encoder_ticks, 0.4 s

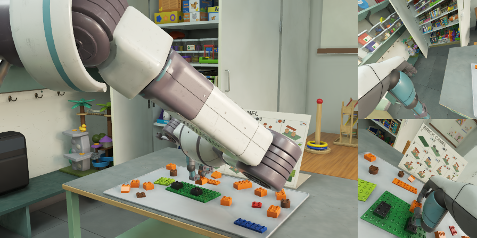R joints 52 43 -52 101 11 -82 76, 727 -281 57, 6 -7 -100, 86 -50 9, 7, tips 24 38 133, 27 76 136, 9 56 79. L joints 94 51 -59 118 54 -106 73, 683 236 465, 0 0 -100, -93 -37 0, 119, tips 22 14 152, 30 -130 154, 6 -130 154. Torso joints 520. Camera -559 -514 522, 96 23 -18, 24 -97 -1
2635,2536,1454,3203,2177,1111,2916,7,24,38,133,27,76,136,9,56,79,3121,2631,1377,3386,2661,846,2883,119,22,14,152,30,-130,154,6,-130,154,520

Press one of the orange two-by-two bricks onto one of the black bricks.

2667,2438,1416,3192,2114,1010,2941,0,25,46,130,28,68,132,9,56,79,3121,2631,1377,3387,2661,845,2884,119,22,14,152,30,-130,154,6,-130,154,520
